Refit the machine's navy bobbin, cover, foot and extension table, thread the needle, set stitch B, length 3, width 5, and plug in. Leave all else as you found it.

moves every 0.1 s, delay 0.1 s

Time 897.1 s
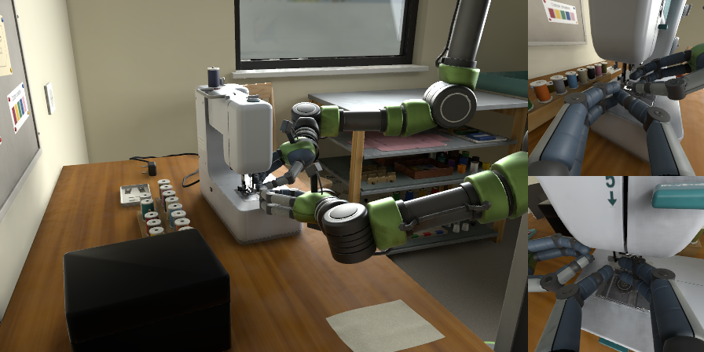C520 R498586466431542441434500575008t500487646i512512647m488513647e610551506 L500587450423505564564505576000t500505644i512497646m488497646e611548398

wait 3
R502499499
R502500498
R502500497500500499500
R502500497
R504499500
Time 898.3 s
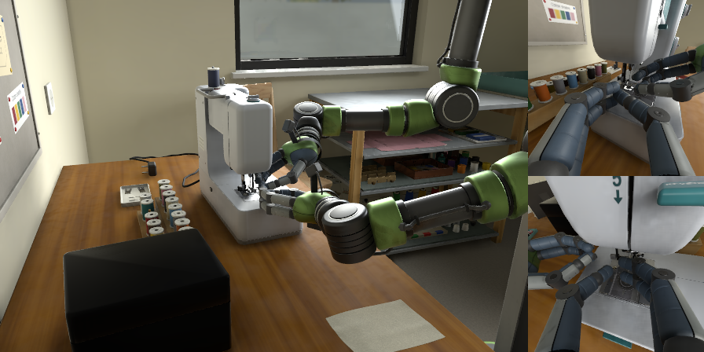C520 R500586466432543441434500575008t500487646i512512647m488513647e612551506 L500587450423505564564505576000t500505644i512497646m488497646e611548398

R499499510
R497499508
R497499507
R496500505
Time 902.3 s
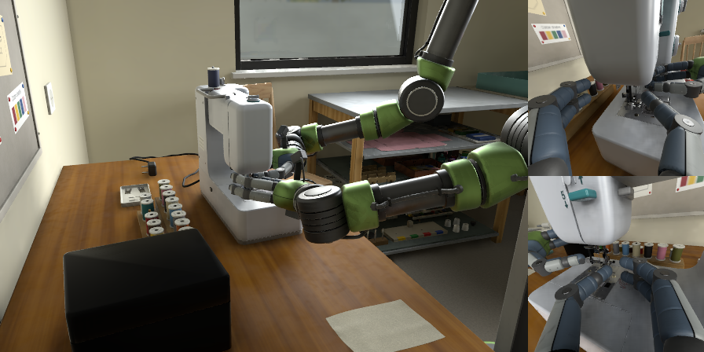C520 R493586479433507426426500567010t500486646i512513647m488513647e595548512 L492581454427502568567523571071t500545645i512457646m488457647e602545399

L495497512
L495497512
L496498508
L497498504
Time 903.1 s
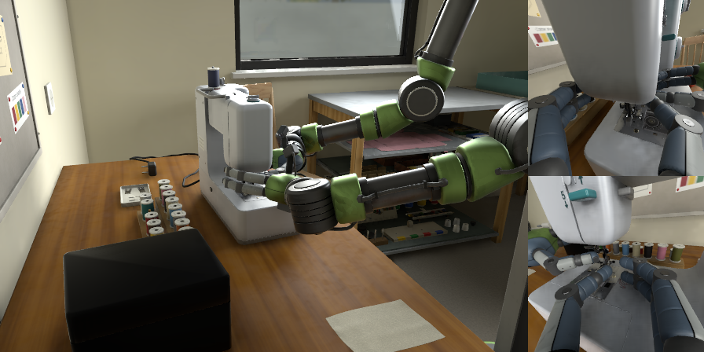C520 R493586479433507426426500567010t500486646i512513647m488513647e595548512 L488580459427502569567524570072t500545645i512456646m488456647e598544401

hold
hold
hold
hold
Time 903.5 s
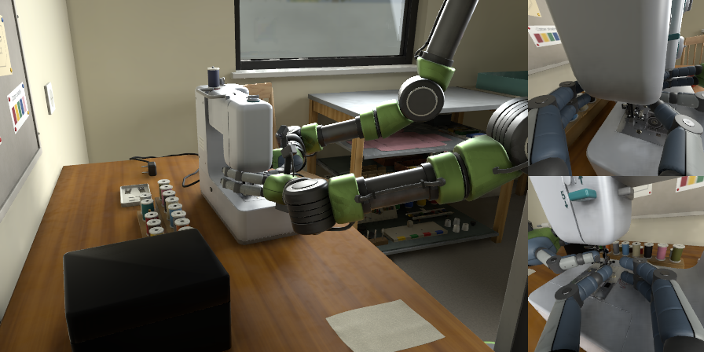C520 R493586479433507426426500567010t500486646i512513647m488513647e595548512 L488580459427502569567524570072t500545645i512456646m488456647e597543400

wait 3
L500499500
L500499499
L499499499
hold
Lt500500501
Lt500499501
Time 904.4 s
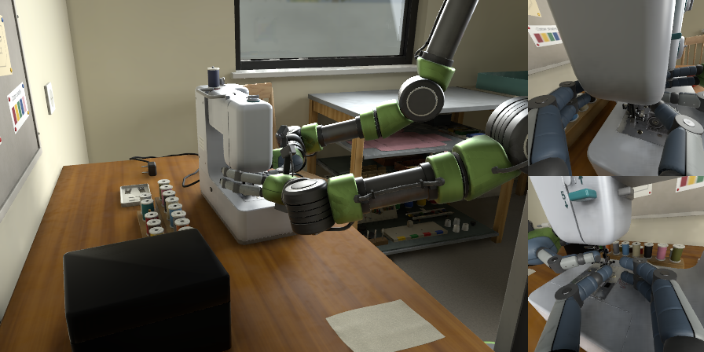C520 R493586479433507426426500567010t500486646i512513647m488513647e595548512 L487580459427502569567524570073t500546645i512456646m488456647e596543400

hold
hold
Lt500498500
hold
hold
L500499499t500498500
L499499499500499501500
Lt500497500
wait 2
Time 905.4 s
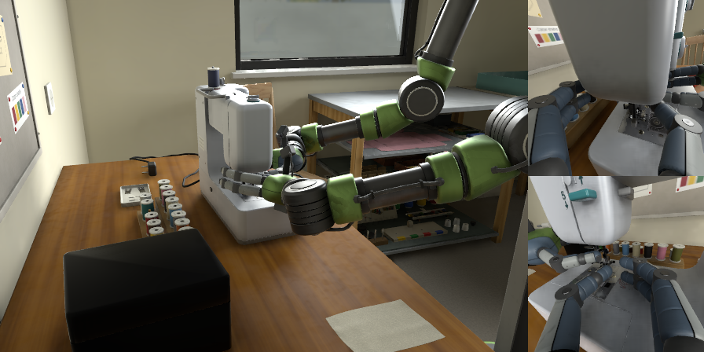C520 R493586479433507426426500567010t500486646i512513647m488513647e595548512 L487580459427501568566525571074t500547646i512456646m488456647e596543400

hold
Lt500496500
hold
Lt500495499
hold
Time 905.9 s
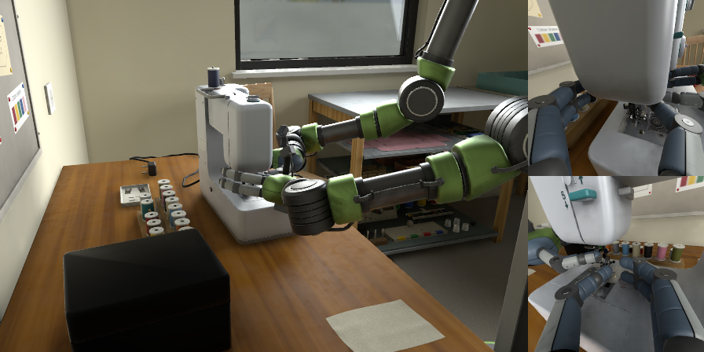C520 R493586479433507426426500567010t500486646i512513647m488513647e595548512 L487580459427501568566525571073t500547645i512456646m488456647e596543400

hold
Lt500495500
hold
L500498499
L500497499t500495501
L500496499
L500496499
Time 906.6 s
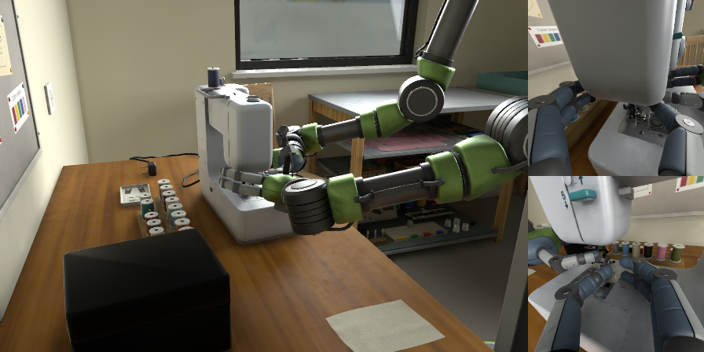C520 R493586479433507426426500567010t500486646i512513647m488513647e595548512 L487580459427501568566525571073t500546645i512456646m488456647e596543401

L500496499
L500496499t500494500
L499496499
L499496499
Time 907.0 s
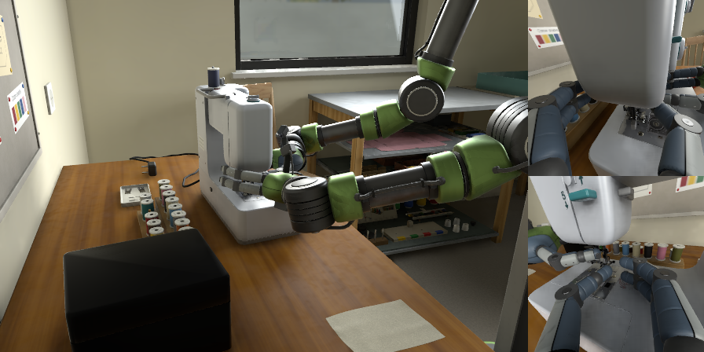C520 R493586479433507426426500567010t500486646i512513647m488513647e595548512 L487579459427501568566524571072t500546646i512456646m488456647e597543400

hold
hold
hold
hold
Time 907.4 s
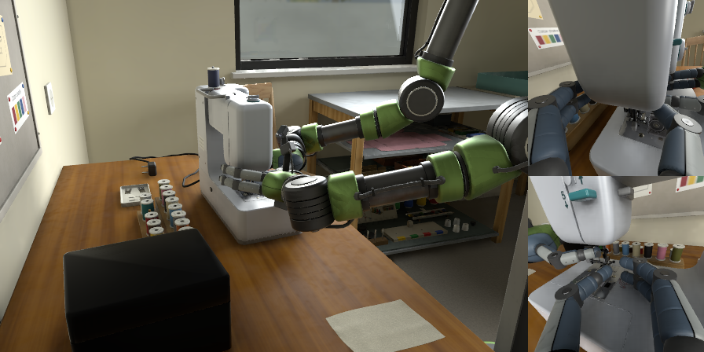C520 R493586479433507426426500567010t500486646i512513647m488513647e595548512 L487578459427501568567524571072t500545646i512456646m488456647e597543400

L502499500
L505499501
L507500502
L508501502t500497500
L508501502
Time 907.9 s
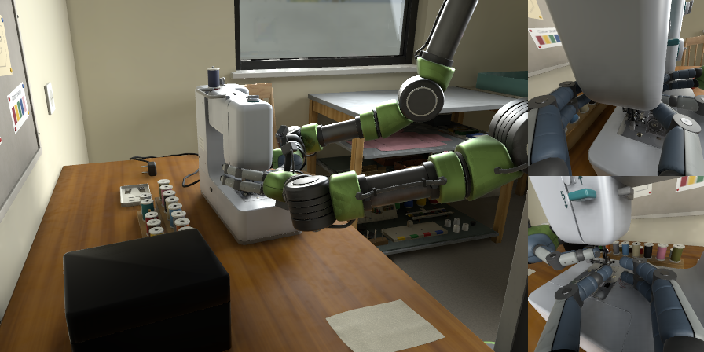C520 R493586479433507426426500567010t500486646i512513647m488513647e595548512 L488578459427501568566525571069t500543646i512456646m488456647e598544400

L508501502t500501500
L508503499500500499500t500503500
L508505495501499498500t500504500
L508506492501499497500
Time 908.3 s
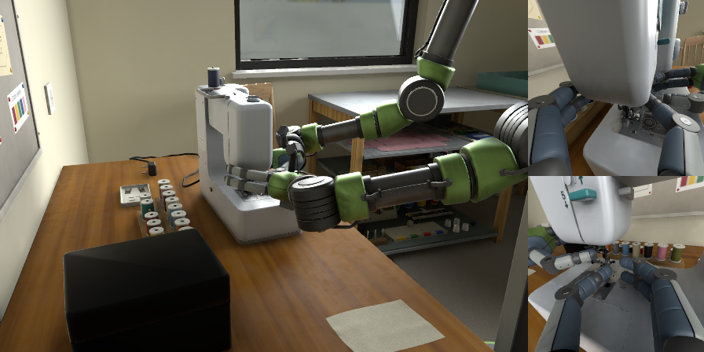C520 R493586479433507426426500567010t500486646i512513647m488513647e595548512 L490579460427501568566524571069t500542646i512456646m488456647e600545401

L508506490502498497500t500498500i500503500m500503500
L510506491502498497500t500496500
L511507493503497496500t500497500i500503500m500503500
L512507495504497496500m500501500
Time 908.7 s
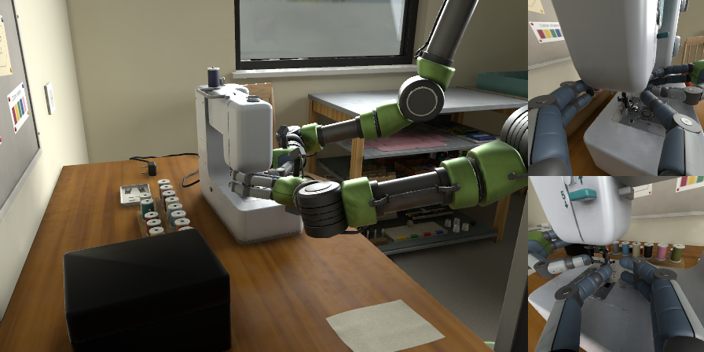C520 R493586479433507426426500567010t500486646i512513647m488513647e595548512 L492581457426503567566521572068t500543646i512458646m488458647e603546400

L512506496504497496500t500495500i500504500m500504500
L512506497504497496500i500505500m500505500
L512506497504497496500t500495500i500505500m500505500
L512506497504496496500t500495500i500505500m500505500
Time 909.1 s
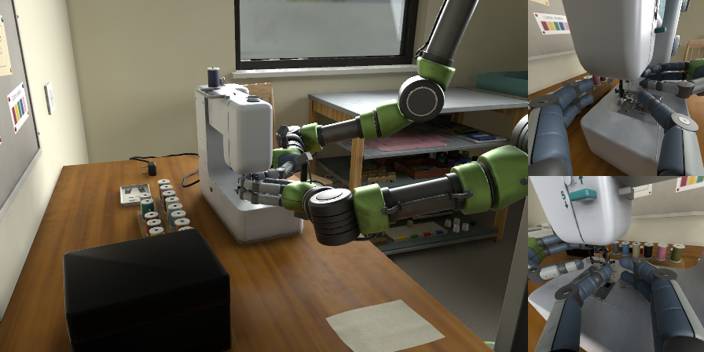C520 R493586479433507426426500567010t500486646i512513647m488513647e595548512 L495583456424504565564516575062t500539646i512461646m488460647e607547399

L512506497504497496500t500495500i500505500m500505500
L509504498i500505500m500505500
Lt500496500i500503500m500503500
Lt500499500i500502500m500502500
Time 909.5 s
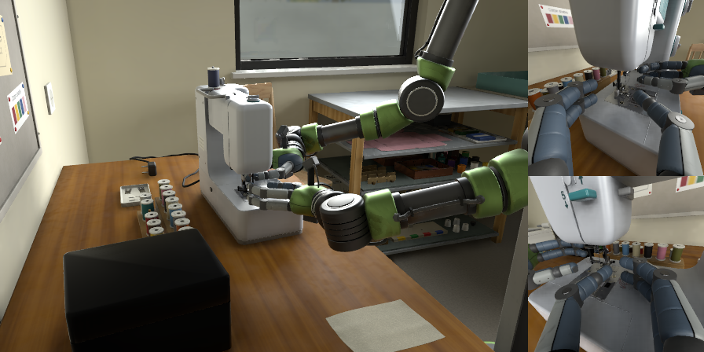C520 R493586479433507426426500567010t500486646i512513647m488513647e595548512 L499586455422505562562510578049t500533646i512467647m488467647e611548399

L502499499500499500500
hold
hold
L501499500
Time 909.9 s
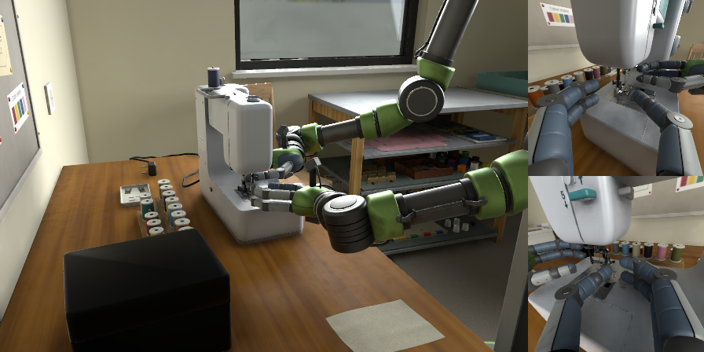C520 R493586479433507426426500567010t500486646i512513647m488513647e595548512 L499586454421505562562509578046t500532646i512469647m488468647e612549399

hold
hold
L502500497502501500500t500498500i500501500m500502500
L503501494504501500500t500494498i500504499m500504499
L504501491505502501500t500499500i500501500m500501500
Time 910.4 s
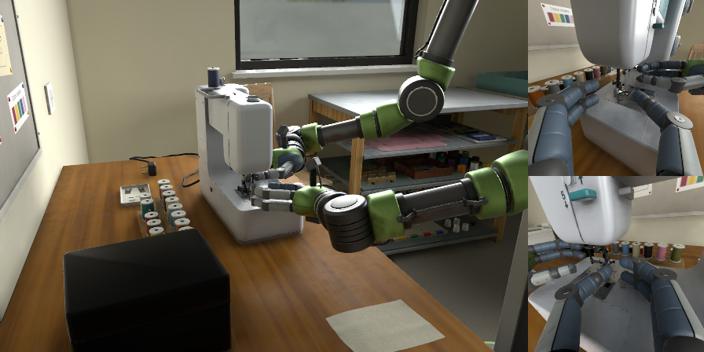C520 R493586479433507426426500567010t500486646i512513647m488513647e595548512 L499586454421505561562509578046t500532646i512469647m488469647e612549399

L505501491505502501500t500497500i500503500m500503500
L505501491505502501500
L506501491506502500500t500495500i500504500m500505500
L506501491506502500500t500495500i500504500m500505500
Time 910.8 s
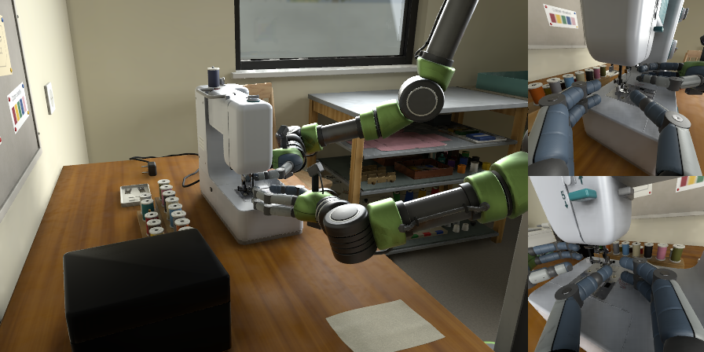C520 R493586479433507426426500567010t500486646i512513647m488513647e595548512 L500586452423501563563505577039t500528645i512472646m488472647e611548398

L505501491506501500500t500496500i500504500m500505500
L504501493504501501500i500504500m500504500
Lt500498500i500501500m500501500
Lt500495498i500503499m500504499
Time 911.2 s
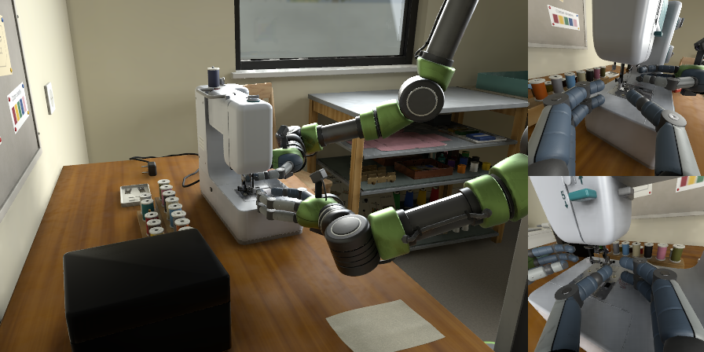C520 R493586479433507426426500567010t500486646i512513647m488513647e595548512 L502587449424497564564500577029t500523645i512476646m488478646e609548398

Lt500499500i500501500m500501500
Lt500497499i500503499m500503499
Lt500502501i500501501m500499501
Lt500502501
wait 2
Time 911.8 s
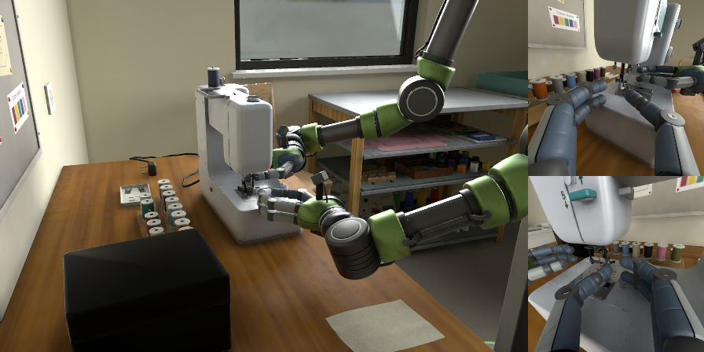C520 R493586479433507426426500567010t500486646i512513647m488513647e595548512 L502587449424496565565500576026t500522645i512479647m488478647e609548398

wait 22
L499498500499500501500t500503500i500497500m500498500
L496497500497501501500t500504500i500496500m500497500
L494496500495501502500t500506500i500495500m500495500
L493495500494501502500t500503500m500497500
L493495501494501502500t500505500i500495500m500495500
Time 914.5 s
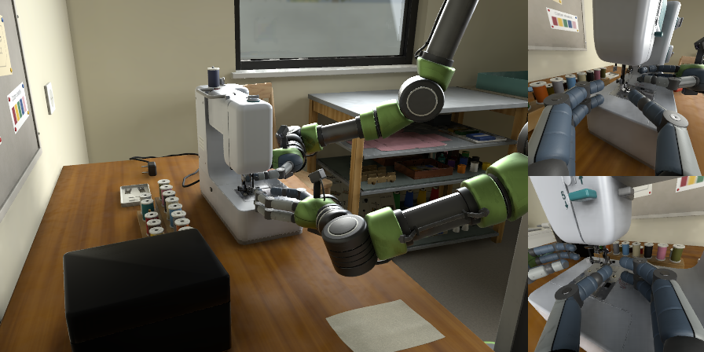C520 R493586479433507426426500567010t500486646i512513647m488513647e595548512 L500586449424497565565504576035t500527646i512475647m488475647e608548397

L493495501494501502500t500503500
L493495501494501503500t500506500i500494500m500494500
L493495501493501503500t500503500i500497500m500497500
L493494501493501503500t500506500i500494500m500494500
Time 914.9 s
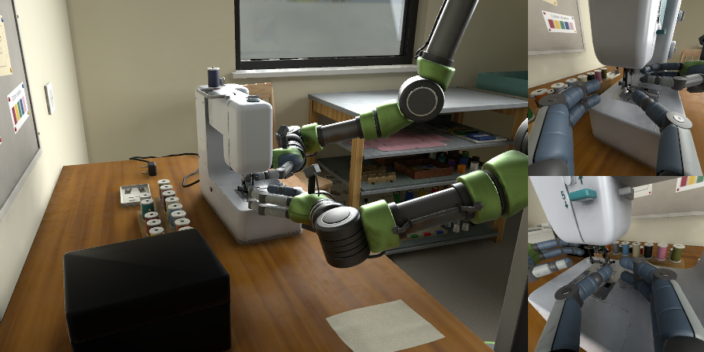C520 R493586479433507426426500567010t500486646i512513647m488513647e595548512 L498585449425500566566510575045t500532646i512469647m488470647e607547398

L493494501493501502500t500503500i500497500m500496500
L493494501494501502500t500506500i500494500m500493500
L493494502494501502500t500503500i500497500m500496500
L493494504496501503500t500506500i500494500m500495500
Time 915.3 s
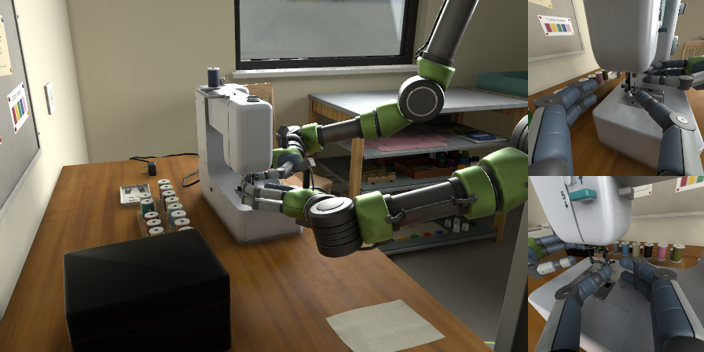C520 R493586479433507426426500567010t500486646i512513647m488513647e595548512 L495584450426502567566517573056t500537646i512465647m488464647e606547398

L494493507497501503500t500503500i500496500
L494494509t500505500i500495500m500495500
L494494510499501502500i500496500
L493494510499501502500t500504500i500496500m500496500
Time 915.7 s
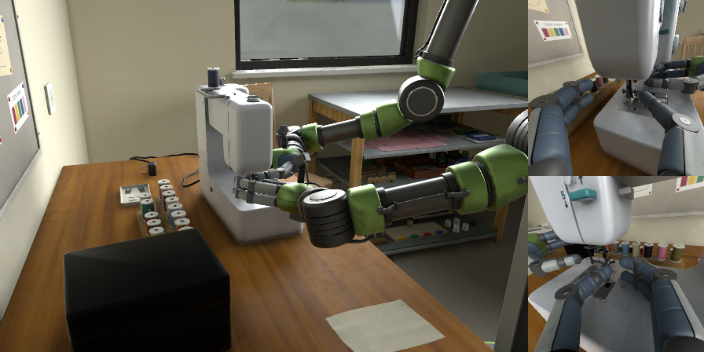C520 R493586479433507426426500567010t500486646i512513647m488513647e595548512 L493582452426503568567521571065t500542646i512460647m488459647e604546398

L493493510499501502500t500503500i500497500
L494493511
L495494512
L495494513
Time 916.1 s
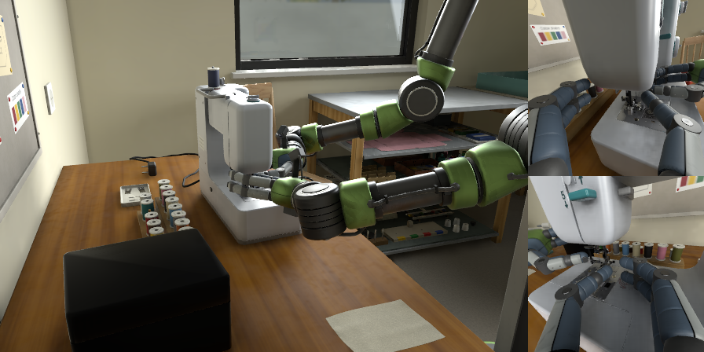C520 R493586479433507426426500567010t500486646i512513647m488513647e595548512 L491580456427502568567523571071t500545646i512456647m488457647e601545399

L495495512
L495496508
L495497504
L495497500
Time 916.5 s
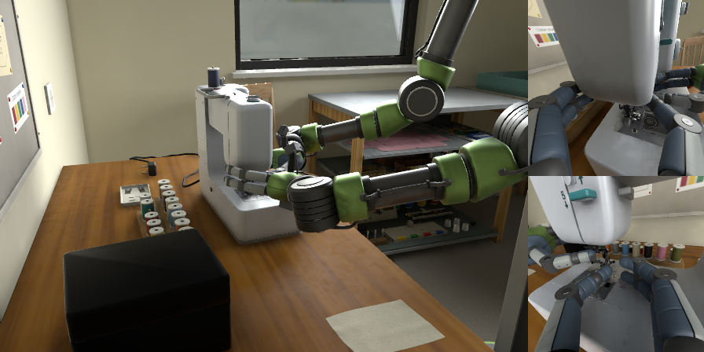C520 R493586479433507426426500567010t500486646i512513647m488513647e595548512 L489579459427502568567523571072t500545646i512456647m488457647e599544400

L496498498
L497498498
hold
hold
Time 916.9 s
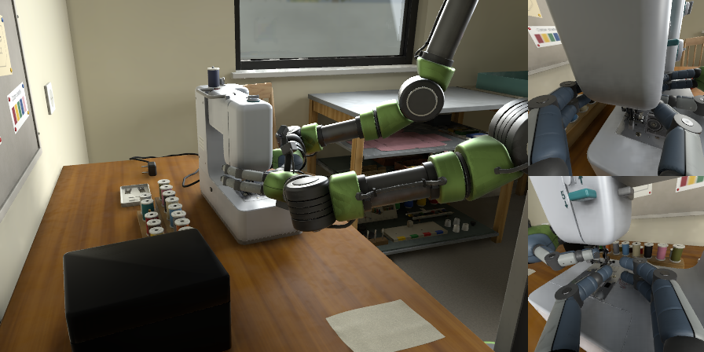C520 R493586479433507426426500567010t500486646i512513647m488513647e595548512 L488578459427502568567523571072t500545646i512456647m488457647e598544400

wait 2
L501499499500500501500
L500499499
hold
L499499499
hold
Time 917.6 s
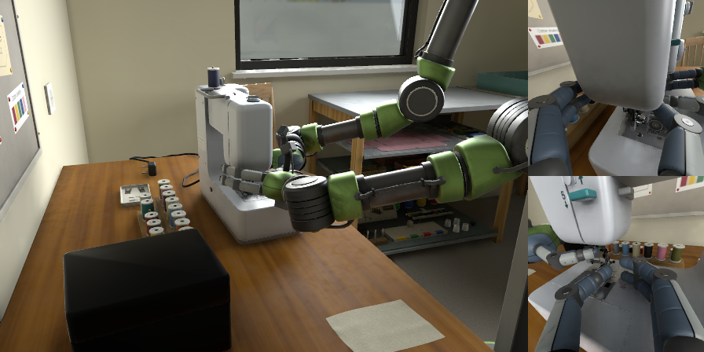C520 R493586479433507426426500567010t500486646i512513647m488513647e595548512 L487578459427501568567524571072t500546646i512456647m488457647e597544400

L499499499
hold
L500499499
hold
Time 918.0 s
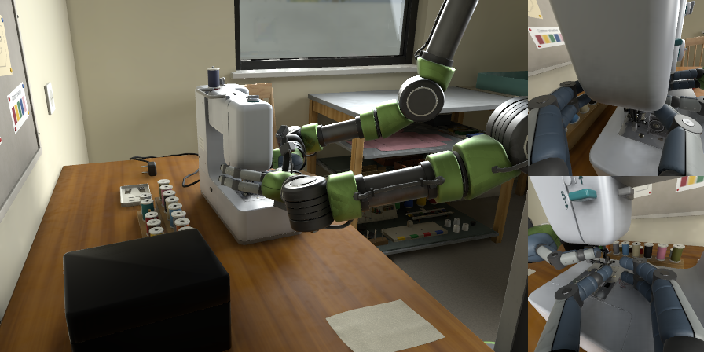C520 R493586479433507426426500567010t500486646i512513647m488513647e595548512 L487578459427501569567524570073t500546646i512456647m488457647e597543400

Lt500498500
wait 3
L501501499499500501500
Lt500497500
L501502500
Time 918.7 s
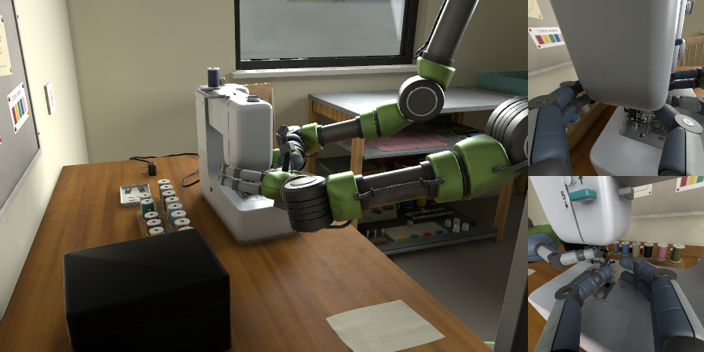C520 R493586479433507426426500567010t500486646i512513647m488513647e595548512 L487578459427501569567524570073t500546646i512456647m488457647e596543400

L501502500
L501503500
Lt500497500
L500502499
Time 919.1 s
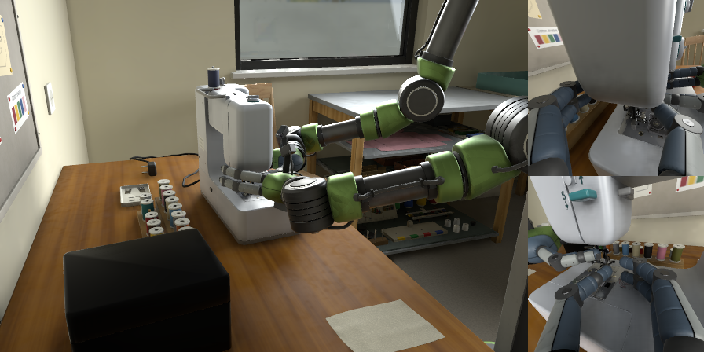C520 R493586479433507426426500567010t500486646i512513647m488513647e595548512 L487579459427502569567525570073t500546645i512456647m488457647e596543400

L500502499t500496500
L499502499
hold
L499501499
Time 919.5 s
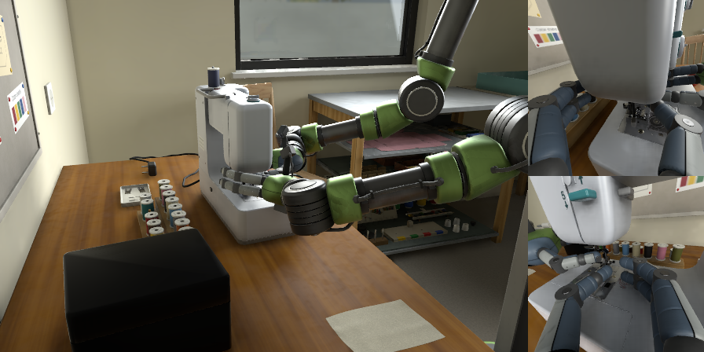C520 R493586479433507426426500567010t500486646i512513647m488513647e595548512 L487580459427502569567525570072t500546645i512456647m488457647e596543400

hold
hold
Lt500496500
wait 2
L503498501501499500500
L506498502501499499500
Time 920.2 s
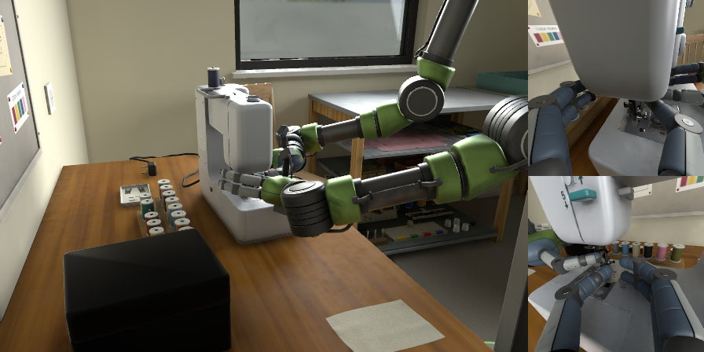C520 R493586479433507426426500567010t500486646i512513647m488513647e595548512 L487581459427502569567525570072t500546645i512456647m488457647e595543400

L509499503
L510499503
L510500503
L509500502t500502500
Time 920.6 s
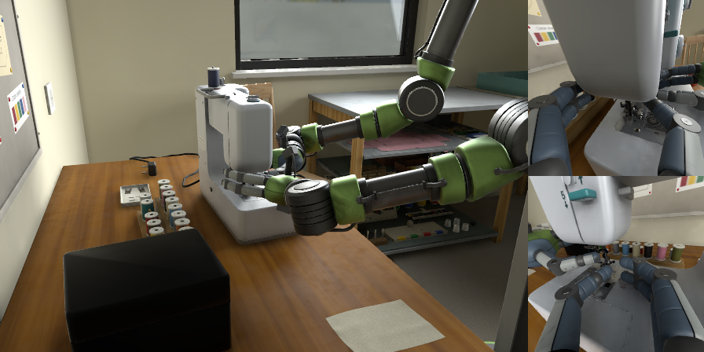C520 R493586479433507426426500567010t500486646i512513647m488513647e595548512 L488581459427502568566524571069t500543645i512456647m488457647e598544401

L509501499501500499500t500503500
L509502495501499498500
L509501492501499498500
L509502491501498497500t500498500i500503500m500502500
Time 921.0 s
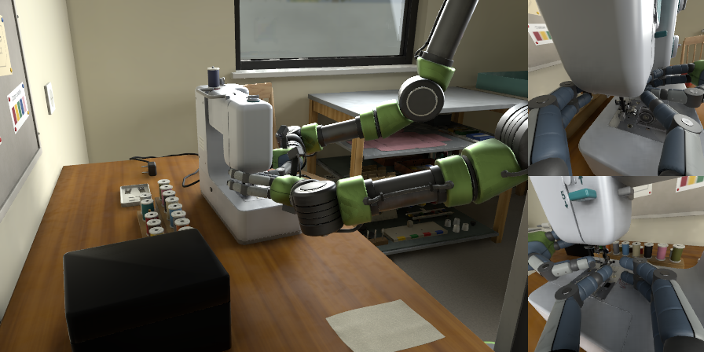C520 R493586479433507426426500567010t500486646i512513647m488513647e595548512 L491581460427502568566523571071t500544645i512456647m488457647e601545400

L510503491502498497500t500496500i500503500
L511504492503497496500t500493499i500505499m500504499
L512505493504497496500t500492499i500506499m500505499
L512505494504497496500i500506499m500506499
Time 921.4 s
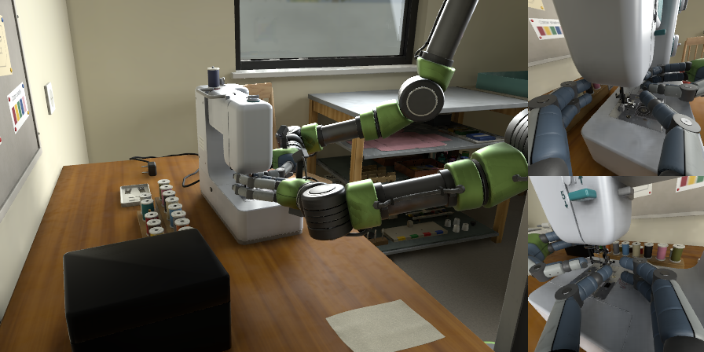C520 R493586479433507426426500567010t500486646i512513647m488513647e595548512 L493582457425504566566519573066t500541645i512458647m488459647e605546400

L512505495504497496500t500492500i500507500m500508500
L511505495504496496500t500496501m500505501
L512506495504496496500i500505501m500505501
L511505495504496496500t500499500i500501500m500501500
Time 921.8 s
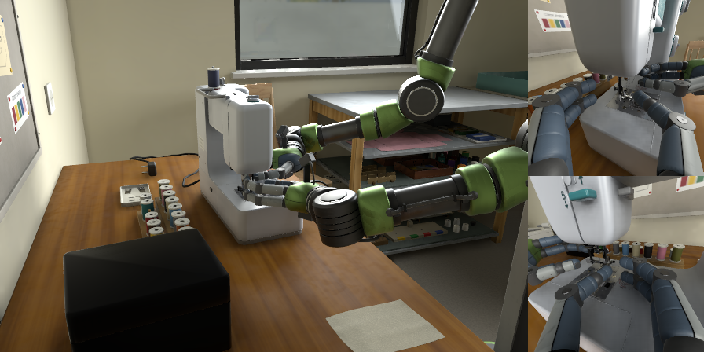C520 R493586479433507426426500567010t500486646i512513647m488513647e595548512 L497584455423505564564513576050t500532645i512466646m488466646e609548399

Lt500495499i500504500m500504499
Lt500500501i500502500m500501500
Lt500501500i500501500
hold
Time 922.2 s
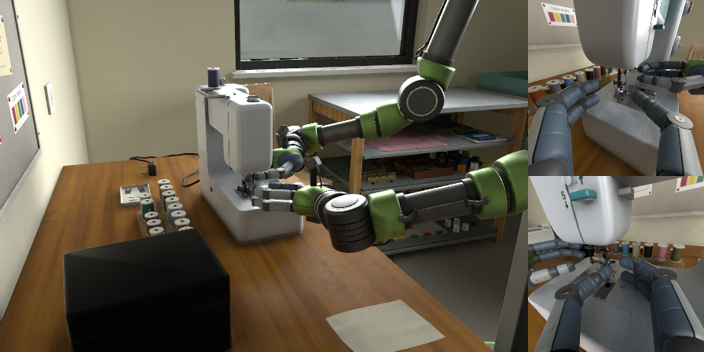C520 R493586479433507426426500567010t500486646i512513647m488513647e595548512 L499585454421505561562509578044t500530645i512469646m488469646e612549399

Lt500501500
hold
L502499499
hold
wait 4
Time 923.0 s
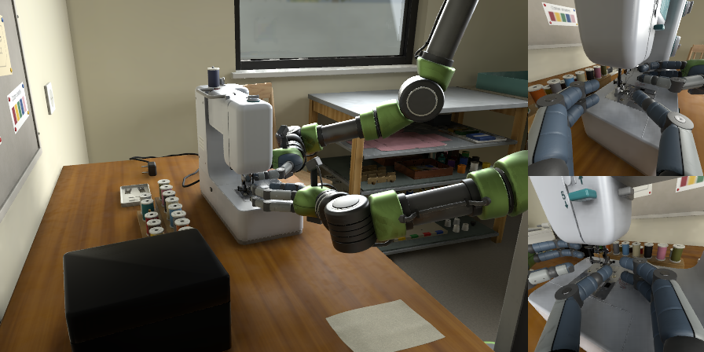C520 R493586479433507426426500567010t500486646i512513647m488513647e595548512 L500586453421505561562508578046t500532645i512469646m488469647e613549399

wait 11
L501500500
hold
hold
hold
hold
hold
hold
hold
hold
hold
hold
L498496499499499502500t500502500i500497500m500498500
L495494499498498503500t500504500i500496500m500496500
L492491498497497504500t500505500i500496500m500496500
L491490498496497504500i500497500m500496500
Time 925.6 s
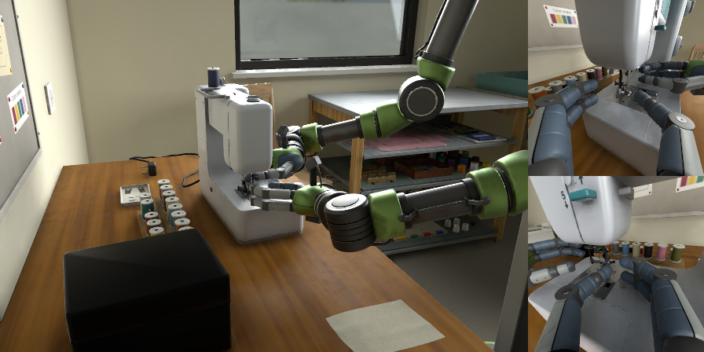C520 R493586479433507426426500567010t500486646i512513647m488513647e595548512 L498585453420505560560510579051t500535645i512466646m488466647e613549399

L492490498496496504500t500504500i500496500m500496500
L492490498496496504500t500504500i500496500m500496500
L492491500497495504500t500504500i500495500m500496500
L491491501498495504500t500503500i500496500m500496500
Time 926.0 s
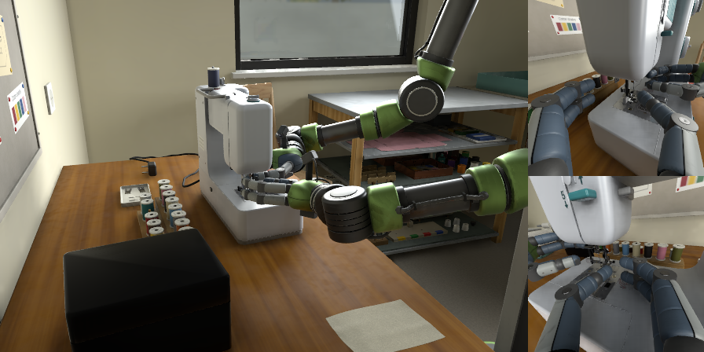C520 R493586479433507426426500567010t500486646i512513647m488513647e595548512 L495582453418504557557516581060t500539645i512462646m488462647e613549399

L491491502498494503500t500503500i500496500m500496500
L491491502498494503500t500504500i500496500m500496500
L493493502t500503500
L495496503t500503500m500498500
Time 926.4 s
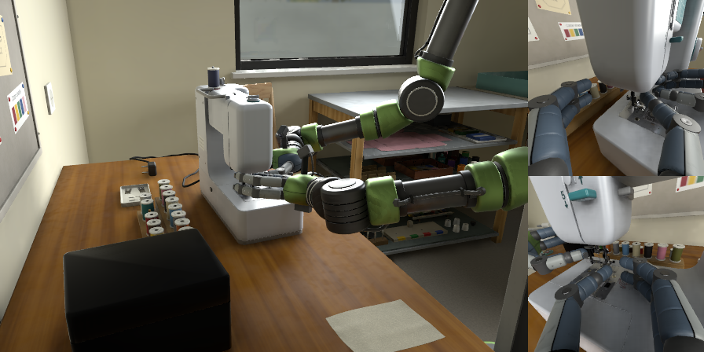C520 R493586479433507426426500567010t500486646i512513647m488513647e595548512 L492579453415502552551520584069t500543645i512458646m488458647e613549399

L496497503
L496498503t500501500i500499500m500499500
hold
hold
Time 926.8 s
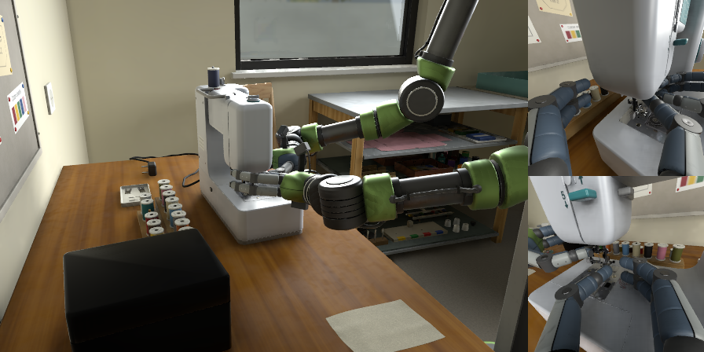C520 R493586479433507426426500567010t500486646i512513647m488513647e595548512 L491579454414502551550521584072t500545645i512456646m488456647e612549400

L500498500
hold
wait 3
L500499501500501501500t500501500i500499500m500499500
L499499502499502501500i500498500m500498500
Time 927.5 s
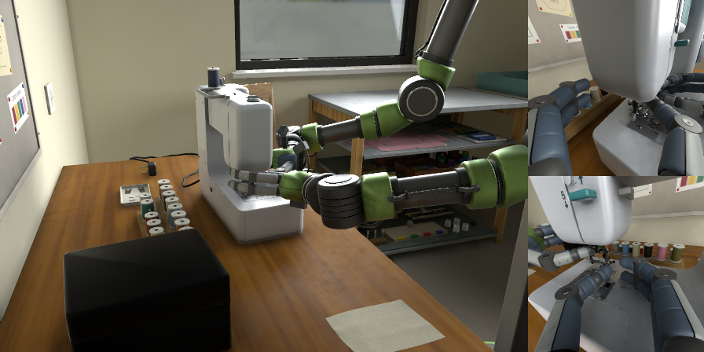C520 R493586479433507426426500567010t500486646i512513647m488513647e595548512 L490578455414502551550521584072t500545645i512456646m488456647e612548400

L498499503499503501500
L497499504499504501500t500503500i500497500m500497500
L496499504499506501500t500503500
L495499504498508501500t500505500i500497500m500497500
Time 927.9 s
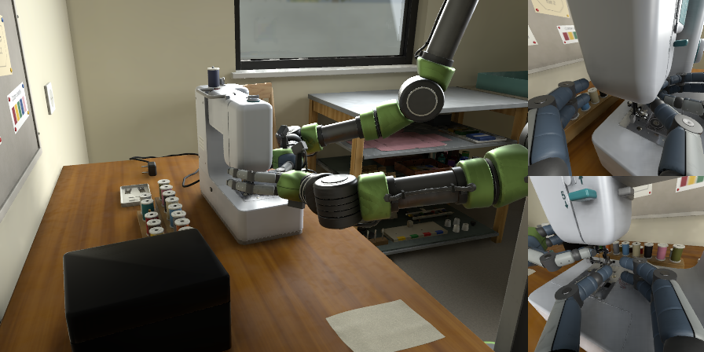C520 R493586479433507426426500567010t500486646i512513647m488513647e595548512 L490578456415501553552522583075t500546645i512454646m488454647e610548400

L494498504498510501500
L495499504498511501500t500505500i500496500m500496500
L496499504499511501500t500502500
L497500504500510500500t500503500i500496500m500496500
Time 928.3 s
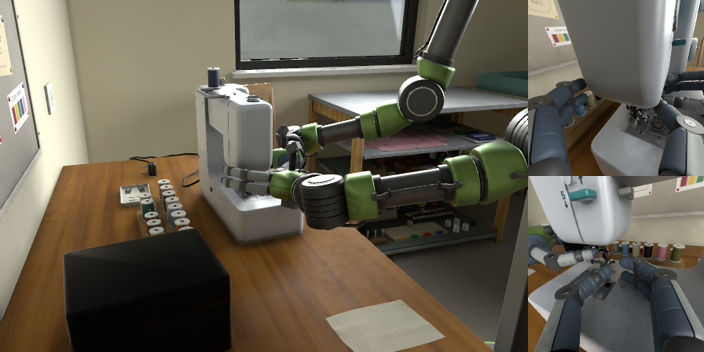C520 R493586479433507426426500567010t500486646i512513647m488513647e595548512 L488578457421501561559524577083t500551646i512451646m488451647e603546400

L498500504500509500500
L498499504500508500500
hold
hold
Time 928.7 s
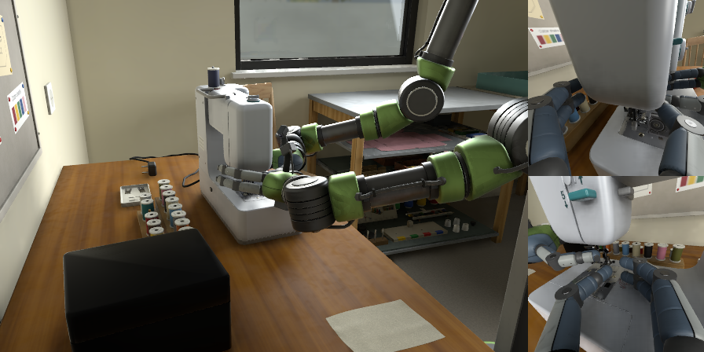C520 R493586479433507426426500567010t500486646i512513647m488513647e595548512 L487579459427501569567524570089t500554646i512448646m488448647e597543400

hold
hold
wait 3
L501499497t500498500i500502500m500501500
L502499495500499500500t500494500i500505500m500504500
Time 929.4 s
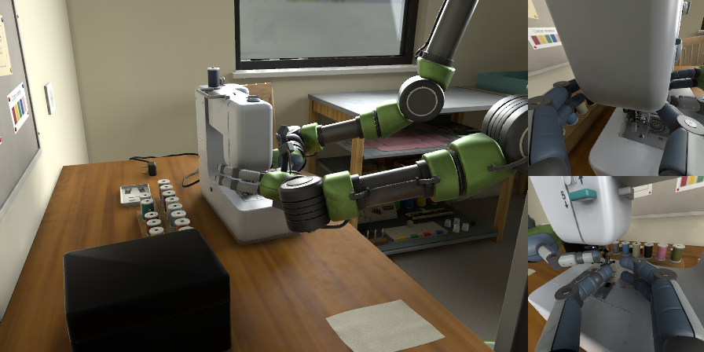C520 R493586479433507426426500567010t500486646i512513647m488513647e595548512 L487578459429502570569524569089t500554646i512448646m488448647e595543400

L504500493501498499500t500499500i500501500m500500499
L506501493501497499500t500496500i500504500m500503500
L508502493502497498500t500497500m500503500
L509503493502497498500t500498500i500502500m500502500
